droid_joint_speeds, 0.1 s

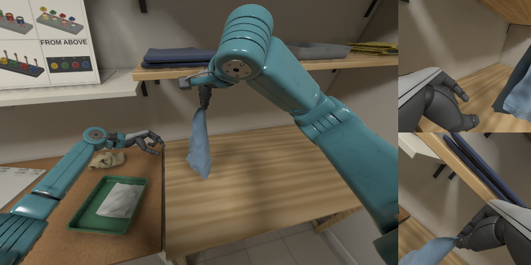R joints 92 28 -54 118 47 -111 66, 504 -108 449, 26 0 -97, 97 1 26, 0, tips 12 43 125, 16 52 126, 6 45 63. L joints 57 23 -38 66 96 -64 1, 575 63 229, -36 -71 -61, -87 49 -5, 17, tips 15 -25 124, 16 -69 125, 6 -44 74. Torso joints 322. Base. Head -12 38. Camera 147 -18 631, 77 -16 -62, -21 -98 0

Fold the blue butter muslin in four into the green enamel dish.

[0.00, -0.01, 0.00, 0.00, 0.00, -0.01, 0.01, 1.00, 0.000, 0.000, 0.000, 0.000, 0.000, 0.000, 0.000, 0.000, 0.000, -0.14, -0.10, 0.10, -0.13, 0.18, 0.02, 0.10, 0.82, 0.000, 0.000, 0.000, 0.000, 0.000, 0.000, 0.000, 0.000, 0.000, 0.000, 0.000, 0.000, 0.00, 0.00, 0.00]
